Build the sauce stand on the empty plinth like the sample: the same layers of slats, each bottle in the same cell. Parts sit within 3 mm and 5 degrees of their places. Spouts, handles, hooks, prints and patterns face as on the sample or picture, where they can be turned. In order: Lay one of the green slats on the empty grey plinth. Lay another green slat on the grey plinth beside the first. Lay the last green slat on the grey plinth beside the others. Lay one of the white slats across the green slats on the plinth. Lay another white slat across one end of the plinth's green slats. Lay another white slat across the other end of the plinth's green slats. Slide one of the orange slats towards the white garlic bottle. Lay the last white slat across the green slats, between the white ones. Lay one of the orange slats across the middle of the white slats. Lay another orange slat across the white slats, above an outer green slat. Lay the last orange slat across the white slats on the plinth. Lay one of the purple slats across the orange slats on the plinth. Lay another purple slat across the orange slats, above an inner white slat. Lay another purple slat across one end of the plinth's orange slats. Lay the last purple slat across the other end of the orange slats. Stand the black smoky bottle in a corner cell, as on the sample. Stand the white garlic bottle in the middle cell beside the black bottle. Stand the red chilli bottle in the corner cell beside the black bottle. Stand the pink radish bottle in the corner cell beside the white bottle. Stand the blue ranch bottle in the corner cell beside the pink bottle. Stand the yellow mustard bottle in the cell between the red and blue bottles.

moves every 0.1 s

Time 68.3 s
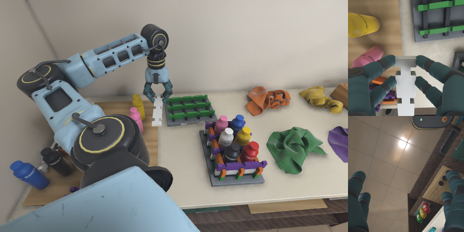C546 R605574204500600500454500589111t519434631i519566631m481566631r481434631e566514138 L487598374499600500600501499025t519520630i519479631m481479631r481520630e425557330 E562545

L552502467
L553504467
L552507467
L549511469
L543515472
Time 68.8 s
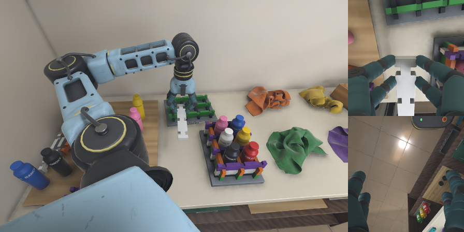C546 R604574204500600500454500589111t519434631i519566631m481566631r481434631e566514138 L509601361499600500600501499025t519520630i519479631m481479631r481520630e435555339 E562545

L532517479
L520515487
L509506493
L503497497t500477490i500538478
L500493498
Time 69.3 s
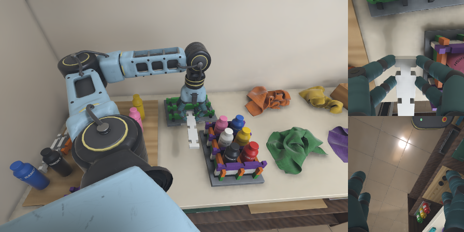C546 R604574204500600500454500589111t519434631i519566631m481566631r481434631e566514137 L516605356499600500600501499025t519520630i519479631m481479631r481520630e441555343 E562545

hold
hold
hold
hold
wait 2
B500498504
